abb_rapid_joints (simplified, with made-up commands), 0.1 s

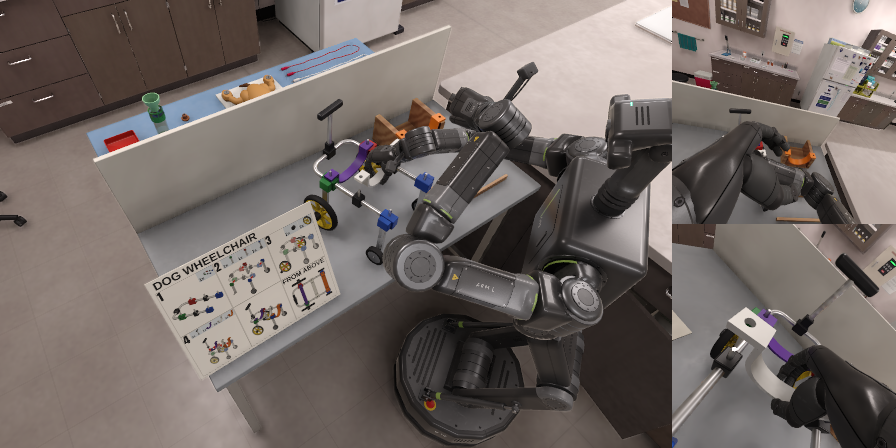R joints 59 25 -53 103 29 -103 65, 525 -117 206, -1 2 -100, 97 -25 -1, 22, tips 15 28 124, 23 65 125, 6 65 125, -10 42 56, -22 42 51. L joints 104 19 -54 114 80 -74 107, 314 -117 555, -20 -76 -61, -97 25 0, 48, tips 15 -15 124, 24 -79 125, 6 -79 126, -10 -40 66, -22 -39 60. Torso joints 390. Base. Camera 288 759 1179, 23 -55 -81, -90 -43 3
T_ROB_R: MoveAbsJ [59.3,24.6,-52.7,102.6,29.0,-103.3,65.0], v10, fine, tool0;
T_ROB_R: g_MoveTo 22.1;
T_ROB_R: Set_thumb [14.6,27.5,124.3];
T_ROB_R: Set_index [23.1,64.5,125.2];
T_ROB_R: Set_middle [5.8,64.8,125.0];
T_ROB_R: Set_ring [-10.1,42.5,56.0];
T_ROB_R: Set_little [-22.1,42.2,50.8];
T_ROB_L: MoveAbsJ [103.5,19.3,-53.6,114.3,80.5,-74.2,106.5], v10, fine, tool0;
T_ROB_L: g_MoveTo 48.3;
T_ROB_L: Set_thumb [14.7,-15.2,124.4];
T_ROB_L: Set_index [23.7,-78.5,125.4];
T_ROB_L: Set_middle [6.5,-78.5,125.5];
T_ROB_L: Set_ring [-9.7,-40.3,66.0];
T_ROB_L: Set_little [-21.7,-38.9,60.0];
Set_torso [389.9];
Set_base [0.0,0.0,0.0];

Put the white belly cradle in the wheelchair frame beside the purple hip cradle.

T_ROB_R: MoveAbsJ [57.6,24.9,-55.2,102.0,26.9,-101.1,66.1], v200, fine, tool0;
T_ROB_R: g_MoveTo 7.5;
T_ROB_R: Set_thumb [17.3,55.5,114.3];
T_ROB_R: Set_index [21.4,50.4,120.3];
T_ROB_R: Set_middle [5.6,52.8,120.1];
T_ROB_R: Set_ring [-10.6,42.0,56.6];
T_ROB_R: Set_little [-21.7,42.3,50.7];
T_ROB_L: MoveAbsJ [103.7,19.3,-53.4,114.0,80.7,-74.3,106.3], v20, fine, tool0;
T_ROB_L: g_MoveTo 48.5;
T_ROB_L: Set_thumb [14.7,-14.7,124.4];
T_ROB_L: Set_index [23.7,-78.7,125.4];
T_ROB_L: Set_middle [6.5,-78.6,125.5];
T_ROB_L: Set_ring [-9.7,-40.4,66.1];
T_ROB_L: Set_little [-21.6,-38.9,60.0];
Set_base [0.1,0.1,0.0];
